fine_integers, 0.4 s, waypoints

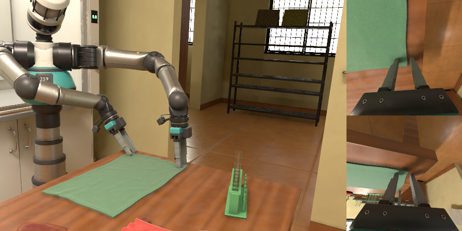R 263 324 852, 37 49 -79, -80 59 0, 32. L 421 483 850, 8 8 -99, -70 71 0, 31. Camera 1466 117 1274, -93 29 -22, 29 96 4
26348,32420,85171,-11353,22522,3899,3167,42129,48284,85016,-11566,28055,630,3127

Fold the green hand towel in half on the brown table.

26670,32102,84973,-11365,22592,3899,1365,42337,48033,84812,-11596,28135,622,1419
